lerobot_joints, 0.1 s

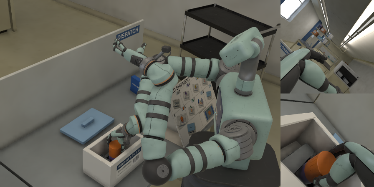R joints 99 18 -108 88 90 -89 155, 485 3 966, 1 -1 -100, 89 -46 1, 52, tips 13 8 105, 18 73 106, 3 72 105. L joints 72 51 -14 123 68 -70 149, 443 65 1506, 23 -97 8, -97 -24 -9, 81, tips 13 10 103, 18 -89 104, 3 -89 105. Torso joints 342. Base. Camera 300 1197 2036, 7 -84 -54, -99 -13 7
{"right_j1.pos": 99.4, "right_j2.pos": 17.6, "right_j3.pos": -108.3, "right_j4.pos": 88.3, "right_j5.pos": 90.1, "right_j6.pos": -89.2, "right_j7.pos": 154.8, "right_grip.pos": 64, "right_thumb_x.pos": 12.7, "right_thumb_y.pos": 8.0, "right_thumb_z.pos": 104.6, "right_index_x.pos": 17.6, "right_index_y.pos": 72.9, "right_index_z.pos": 105.6, "right_middle_x.pos": 3.0, "right_middle_y.pos": 71.8, "right_middle_z.pos": 105.3, "left_j1.pos": 71.9, "left_j2.pos": 50.7, "left_j3.pos": -14.2, "left_j4.pos": 122.5, "left_j5.pos": 68.1, "left_j6.pos": -70.0, "left_j7.pos": 149.1, "left_grip.pos": 100, "left_thumb_x.pos": 12.7, "left_thumb_y.pos": 10.3, "left_thumb_z.pos": 103.3, "left_index_x.pos": 17.8, "left_index_y.pos": -89.0, "left_index_z.pos": 104.3, "left_middle_x.pos": 3.4, "left_middle_y.pos": -89.5, "left_middle_z.pos": 105.3, "t1.pos": 342.3, "forward.pos": 0.0, "left.pos": 0.0, "turn_left.pos": 0.0}

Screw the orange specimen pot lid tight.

{"right_j1.pos": 99.3, "right_j2.pos": 17.3, "right_j3.pos": -108.5, "right_j4.pos": 88.0, "right_j5.pos": 90.0, "right_j6.pos": -89.2, "right_j7.pos": 154.8, "right_grip.pos": 46, "right_thumb_x.pos": 14.5, "right_thumb_y.pos": 35.0, "right_thumb_z.pos": 99.7, "right_index_x.pos": 17.7, "right_index_y.pos": 54.4, "right_index_z.pos": 103.8, "right_middle_x.pos": 4.1, "right_middle_y.pos": 61.6, "right_middle_z.pos": 103.1, "left_j1.pos": 71.9, "left_j2.pos": 50.8, "left_j3.pos": -14.2, "left_j4.pos": 122.5, "left_j5.pos": 68.1, "left_j6.pos": -70.0, "left_j7.pos": 149.1, "left_grip.pos": 100, "left_thumb_x.pos": 12.7, "left_thumb_y.pos": 10.2, "left_thumb_z.pos": 103.3, "left_index_x.pos": 17.8, "left_index_y.pos": -89.0, "left_index_z.pos": 104.3, "left_middle_x.pos": 3.4, "left_middle_y.pos": -89.4, "left_middle_z.pos": 105.3, "t1.pos": 342.4, "forward.pos": 0.0, "left.pos": -0.1, "turn_left.pos": 0.0}
